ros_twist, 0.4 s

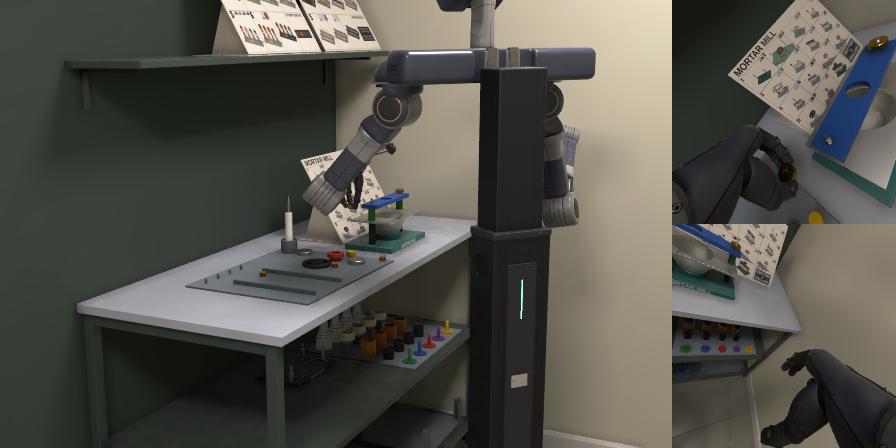R 354 -398 151, 0 0 -100, 100 0 0, 84, tips 15 -3 124, 23 96 125, 7 96 125, -10 40 66, -22 39 60. L 515 155 156, 1 -1 -100, -98 -20 -1, 20, tips 16 -27 124, 23 -61 126, 6 -63 125, -10 -42 56, -22 -41 51. Base. Camera -1967 1197 644, 91 -36 -20, -37 -93 -1

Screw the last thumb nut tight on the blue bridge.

right_twist: {linear: {x: 0.000, y: 0.000, z: 0.000}, angular: {x: 0.00, y: 0.00, z: 0.00}}
right_gripper: {position: 0.084}
right_thumb: {thumb_x: 0.000, thumb_y: 0.000, thumb_z: 0.000}
right_index: {index_x: 0.000, index_y: 0.000, index_z: 0.000}
right_middle: {middle_x: 0.000, middle_y: 0.000, middle_z: 0.000}
right_ring: {ring_x: 0.000, ring_y: 0.000, ring_z: 0.000}
right_little: {little_x: 0.000, little_y: 0.000, little_z: 0.000}
left_twist: {linear: {x: 0.038, y: -0.139, z: 0.127}, angular: {x: -0.01, y: 0.00, z: 0.71}}
left_gripper: {position: 0.006}
left_thumb: {thumb_x: 0.000, thumb_y: 0.000, thumb_z: 0.000}
left_index: {index_x: 0.000, index_y: 0.000, index_z: 0.000}
left_middle: {middle_x: 0.000, middle_y: 0.000, middle_z: 0.000}
left_ring: {ring_x: 0.000, ring_y: 0.000, ring_z: 0.000}
left_little: {little_x: 0.000, little_y: 0.000, little_z: 0.000}
cmd_vel: {linear: {x: 0.000, y: 0.000}, angular: {z: 0.000}}
